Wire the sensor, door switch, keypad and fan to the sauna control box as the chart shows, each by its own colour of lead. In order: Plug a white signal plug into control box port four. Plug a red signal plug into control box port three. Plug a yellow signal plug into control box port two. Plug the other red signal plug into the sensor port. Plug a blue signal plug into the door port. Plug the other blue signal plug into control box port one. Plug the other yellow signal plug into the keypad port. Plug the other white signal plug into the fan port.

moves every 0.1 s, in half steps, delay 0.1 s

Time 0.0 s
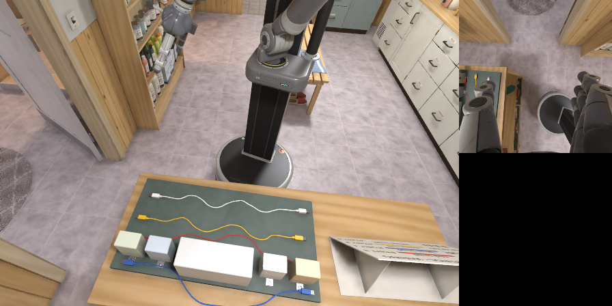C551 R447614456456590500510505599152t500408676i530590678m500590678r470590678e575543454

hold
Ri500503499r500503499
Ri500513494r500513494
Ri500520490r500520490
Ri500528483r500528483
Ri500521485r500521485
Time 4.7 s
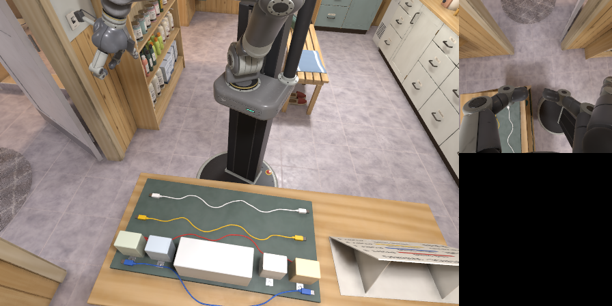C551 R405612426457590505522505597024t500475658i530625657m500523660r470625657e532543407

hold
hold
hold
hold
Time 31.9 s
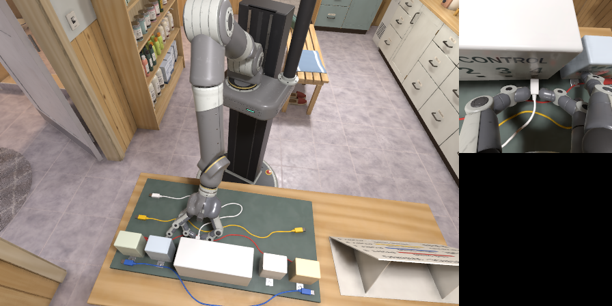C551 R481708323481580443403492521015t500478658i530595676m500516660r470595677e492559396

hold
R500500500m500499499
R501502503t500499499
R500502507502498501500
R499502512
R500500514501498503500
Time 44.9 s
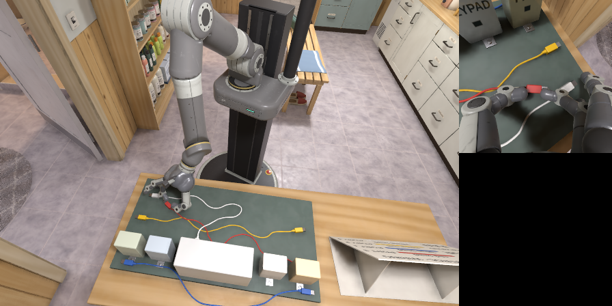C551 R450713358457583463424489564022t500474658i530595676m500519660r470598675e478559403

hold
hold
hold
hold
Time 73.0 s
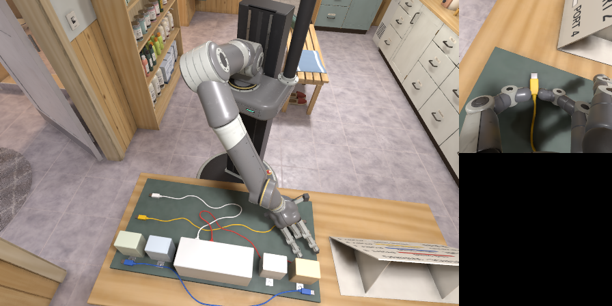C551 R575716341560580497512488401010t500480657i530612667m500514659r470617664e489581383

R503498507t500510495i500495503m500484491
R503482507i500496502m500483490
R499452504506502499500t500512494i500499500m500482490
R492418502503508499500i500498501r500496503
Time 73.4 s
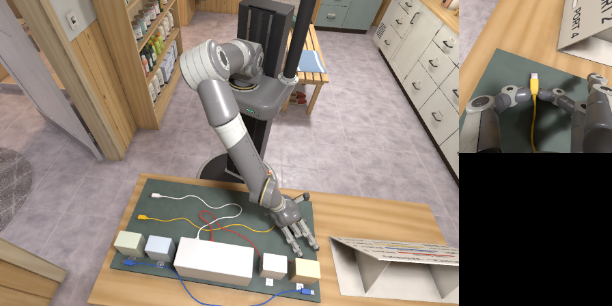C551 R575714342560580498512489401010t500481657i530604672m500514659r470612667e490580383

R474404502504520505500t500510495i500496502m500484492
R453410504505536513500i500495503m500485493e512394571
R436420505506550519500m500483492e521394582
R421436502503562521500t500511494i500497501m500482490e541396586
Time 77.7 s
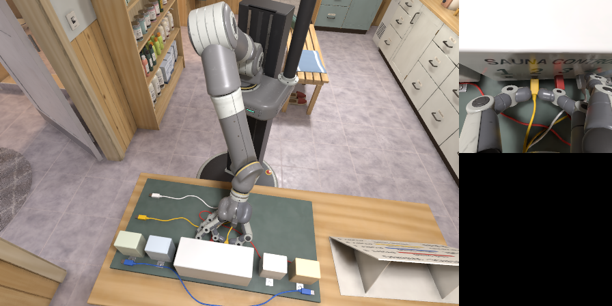C551 R506707319480580444403491523011t500481658i530603672m500515660r470607670e494563392

Rt500499500i500514489m500503500r500510492
Rt500499500
R501502503m500500501
R499502504m500499500
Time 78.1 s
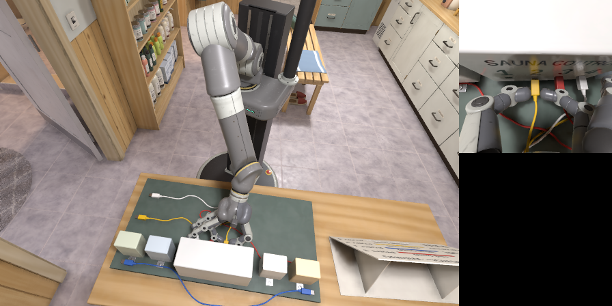C551 R506707319480580444403491522016t500480658i530623658m500519660r470624657e494563392

R499502509
R499500512501498503500
R500500514
R499502512500498500500
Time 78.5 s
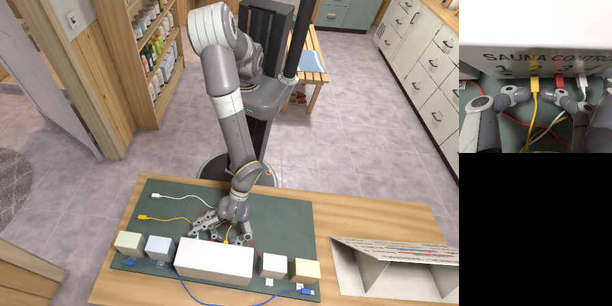C551 R506708321480580444403491522016t500479658i530624657m500518660r470625657e494563392

R499502509500498500500
R498502506
R501500503
hold
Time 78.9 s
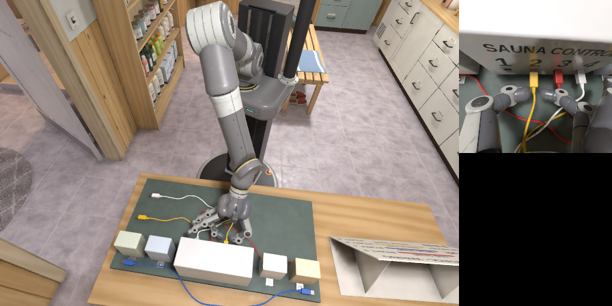C551 R506708323480580444403490520016t500479658i530624657m500518660r470625657e493563392

hold
hold
Rt500504500m500496500
Rt500505500m500495500
Rm500495500
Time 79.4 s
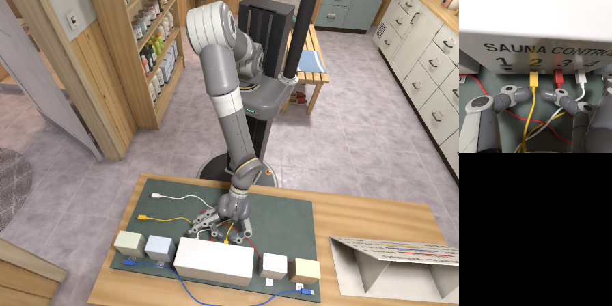C551 R506708323480580444403490521015t500479658i530624657m500518660r470625657e493563392

Rt500499500m500495500
Rm500495500
Rm500495500
Rm500495500
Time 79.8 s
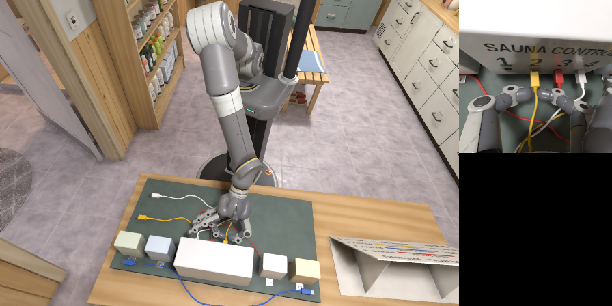C551 R506708323480580444403490521007t500482658i530624657m500512660r470625657e493563392

Rm500494500
Rt500502499m500499499
Rt500505498i500498502m500496497r500498502
Rt500508497i500494505m500493495r500494505
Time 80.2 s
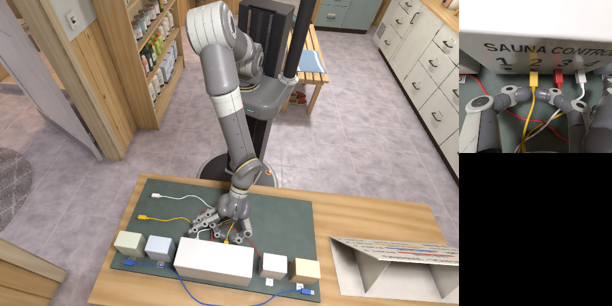C551 R506708323480580444403490521005t500480658i530624657m500508661r470625657e493563392

Rt500508497i500493506m500490495r500493506
Ri500492506r500492506
Ri500492506r500492506
Rt500508496i500492506m500490494r500492506
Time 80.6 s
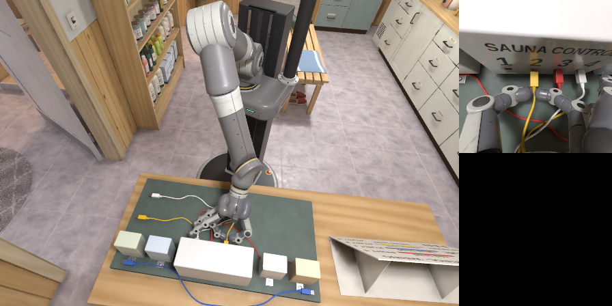C551 R506708323480580444403490520004t500481659i530617663m500509661r470618662e493563392

R498500496i500492505r500492505
R497498493i500492505r500492505
R498498489i500492505r500492505
R496498485i500492505r500492505
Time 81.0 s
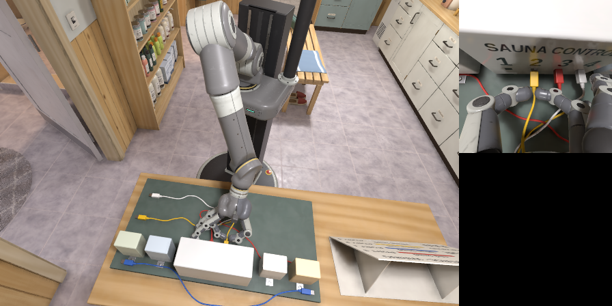C551 R506708323480580444403490520004t500481659i530607670m500509661r470608669e493563393

R495500482i500492504r500492504
R496500478i500494503r500493504
R494498477i500496502r500494503
R495498475i500496502
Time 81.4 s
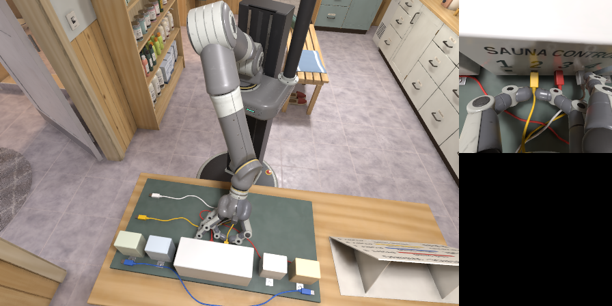C551 R506708322480581444403490520005t500481659i530598675m500509660r470599675e494563392

hold
hold
hold
R498498489
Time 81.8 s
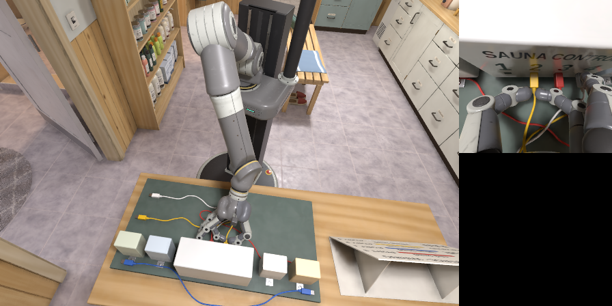C551 R506708321480581444403490521005t500481659i530595677m500509660r470595676e494563392

R499500494
R501500498
R502500504
hold
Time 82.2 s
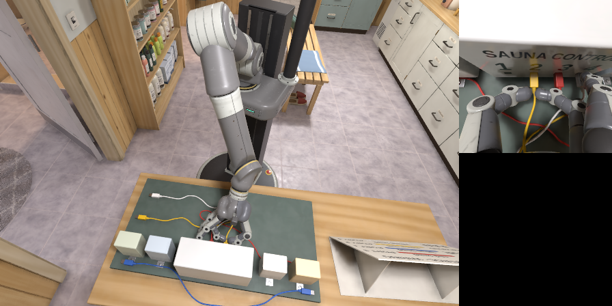C551 R506708321480580444403490521005t500481659i530595677m500509660r470595676e493563392

Rt500507496m500491495
Rm500491495
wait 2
R501500503t500503497i500508496m500497497r500507496
Rt500495498i500517491m500509499r500517491
Rt500490500i500528482m500517499r500521487
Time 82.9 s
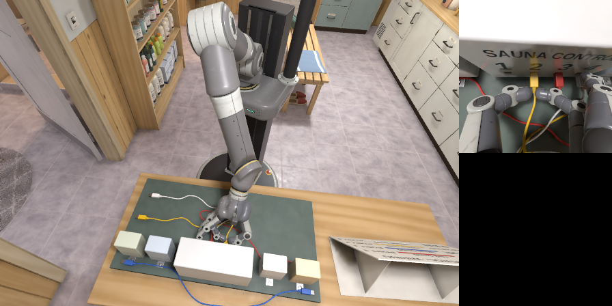C551 R506708321480580444403490521005t500481659i530596676m500509660r470596676e494563392

R501500503t500489501m500518500r500519488
Rt500493501i500511491m500511501r500513490
Ri500505495r500509492
hold
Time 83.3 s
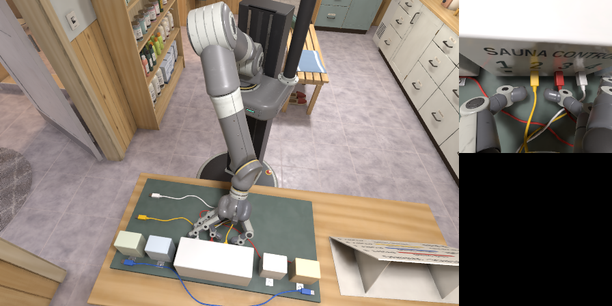C551 R506708322480580444403490521031t500472658i530622659m500526660r470620661e494563392

Rt500499500
hold
Rr500501500
hold
R499498502
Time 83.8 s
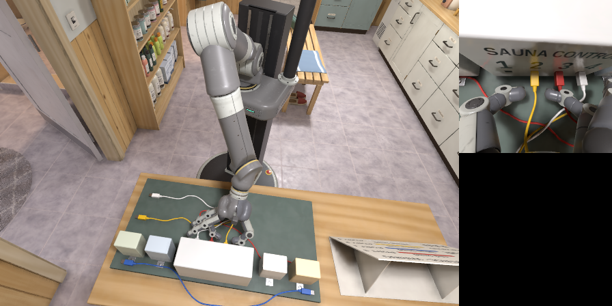C551 R506708322480580444403490521033t500470658i530625657m500527660r470625656e494563392

R501498503
R501498503
R501492503
R502482504
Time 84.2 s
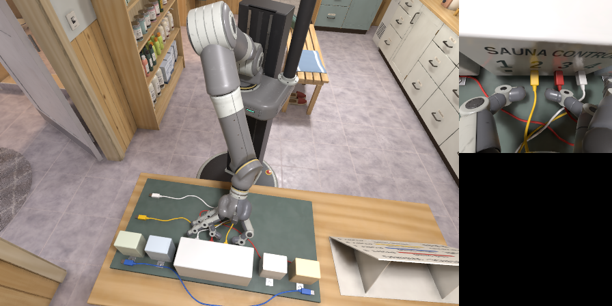C551 R506708322480580444403490521033t500470658i530625657m500527660r470625657e494563392

R516460509
R533442515
R554430520e547440542
R574426516e558442542
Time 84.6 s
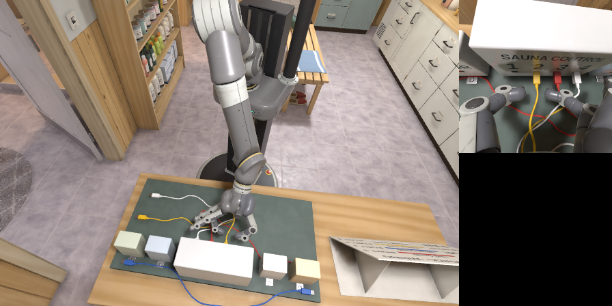C551 R510700324480580443403490520033t500470658i530625657m500527660r470625657e498555397

R592434497501504498500e572456533
R608448477502508497500e575476515
R620468463503508495500e569498494
R624482461503508495500e562516477
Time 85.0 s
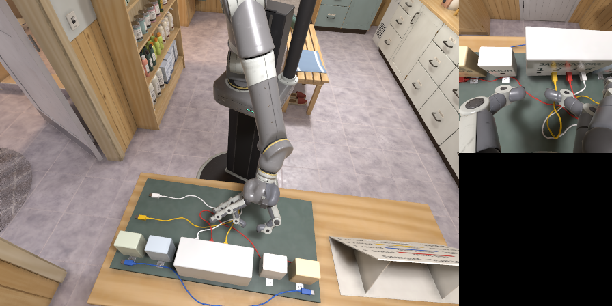C551 R529686324480580444403492523033t500470658i530625656m500527660r470625657e512546404

R625500462503508495500
R623516463502508494500
R614540464501508496500
R599562468501506496500
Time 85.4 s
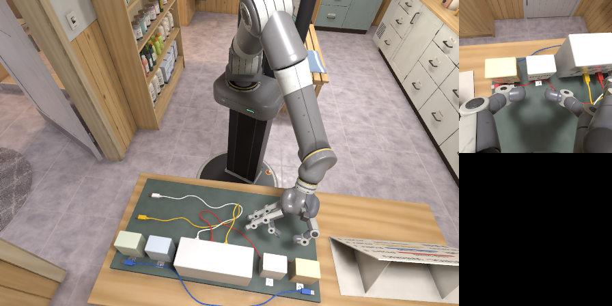C551 R556685315480583448405495530033t500470658i530625656m500527660r470625657e525553396

R579576474501504496500
R557576481499504497500
R531558490
R509538497
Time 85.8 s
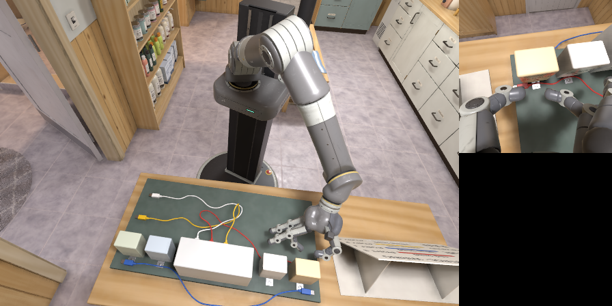C551 R574701309479584450406497534033t500470658i530625656m500527660r470625657e537569385

R497518501
hold
hold
R505506496
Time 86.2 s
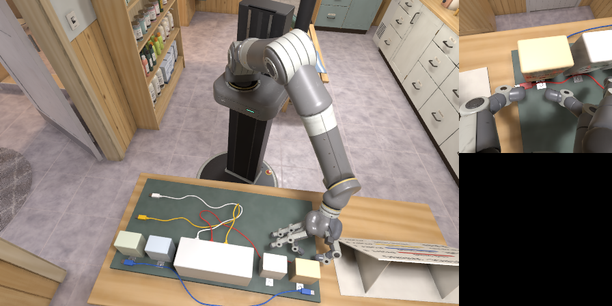C551 R576706309479584449406497534033t500470658i530625656m500527660r470625657e540573383

R511514491
R517526485e506532485
R521536483
R513532487498498499500
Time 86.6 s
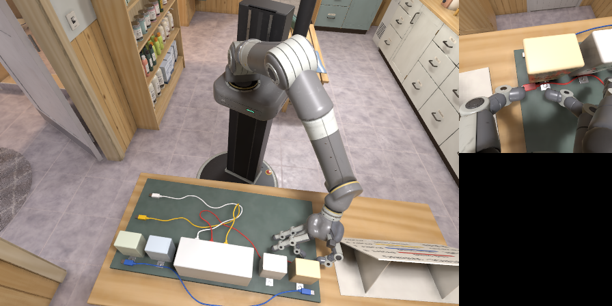C551 R578709307479584449406497534033t500470658i530625656m500527660r470625657e541577382

R505522496
R500510500
hold
hold
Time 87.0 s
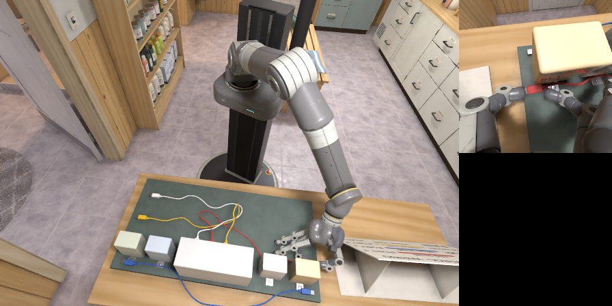C551 R580714305480583448406498533033t500470658i530625656m500527660r470625657e542582380

hold
Rt500505500m500495500
hold
Rm500495500
Rt500503500m500495500
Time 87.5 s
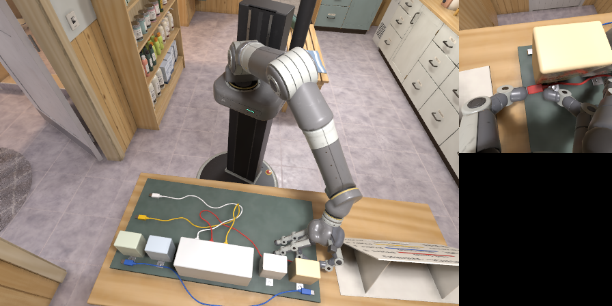C551 R580714305480583448406498533026t500474658i530625656m500523660r470625657e542582380

Rm500500499
Rt500503501m500501500
Rt500499500i500499501m500497499
Rt500500499i500496503m500493498r500497503
Ri500495505r500495504
Rt500502499i500495505r500494505
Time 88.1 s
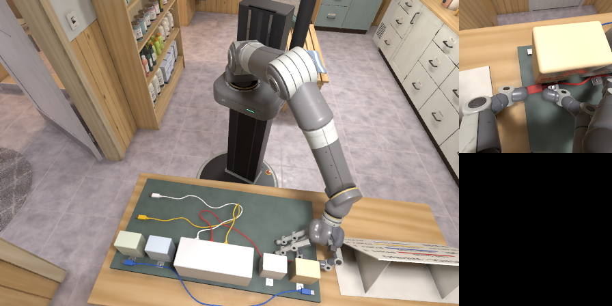C551 R580714305480583448406498533024t500475657i530622658m500522660r470624658e542581380

Ri500494505r500495505
Rr500492506
Rr500494505
R499496502i500495503r500496503
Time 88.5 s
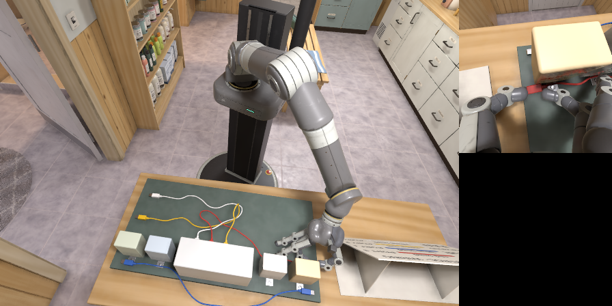C551 R580714305479583449406497533023t500474657i530616664m500521660r470620661e542582380

R497482505499500497500
R490460518
R481434535t500503500i500497502m500496499r500502499
R476422556500494500500t500503500i500496503m500496499r500502498
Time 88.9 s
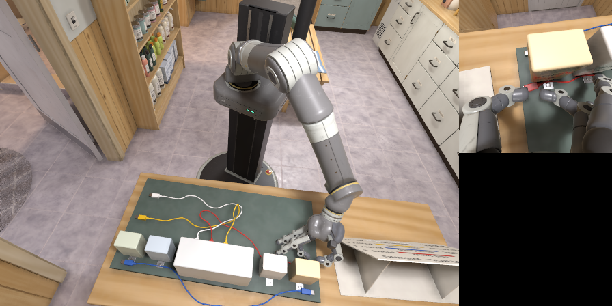C551 R578708308480583449406498533017t500476657i530612667m500516658r470613667e541577382

R480436557501488503500t500504501i500513490m500498502r500512490
R489470531t500504501m500498502
R497496508t500504501m500497502r500508493
Rt500505500m500496500
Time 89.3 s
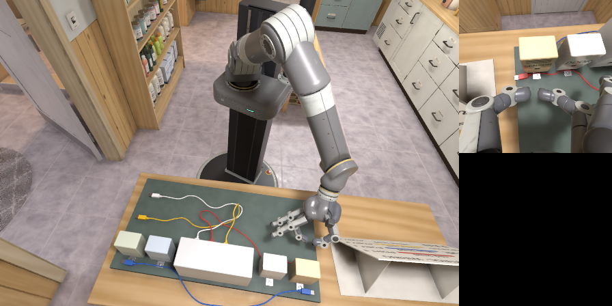C551 R575697317482583447404497528010t500480658i530622659m500513660r470623658e537563389

Rt500505500m500495500
Rt500505500m500495500
R499502497t500495500m500509500 B500500500
R501506491501500498500t500485501m500518500
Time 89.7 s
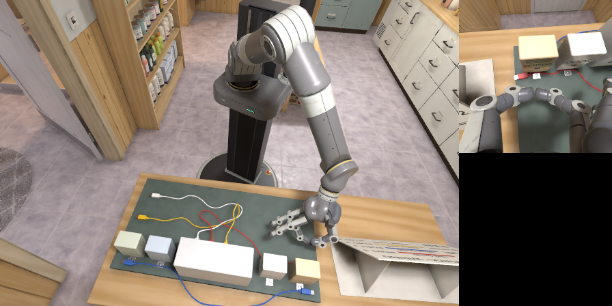C551 R575697317482583448404497528000t500485658i530624657m500508660r470625657e537563389

R502510487501502498500
R501514484501502498500
R502518482502502497500t500496500m500504500
R502518479502502497500
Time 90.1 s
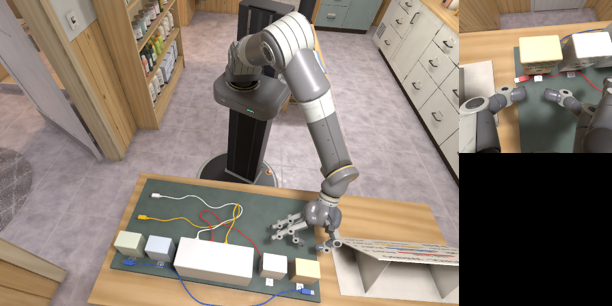C551 R575700314482584449404498529031t500472659i530624657m500526660r470625657e537566387

R502518479502502497500t500500499
R503516478
R504518481502502497500
R505518482
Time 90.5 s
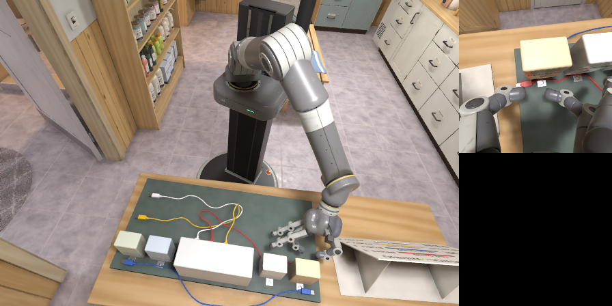C551 R576704309483585450405499530032t500471658i530624657m500527660r470625657e536570384

R507518483
R510518485
R511520488
R510522490
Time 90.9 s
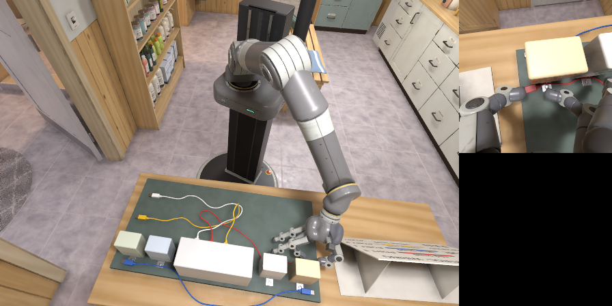C551 R578709306484586451405500531032t500471658i530624657m500527660r470625657e537575382

R507524493
R503522495
R501518498
R498510499
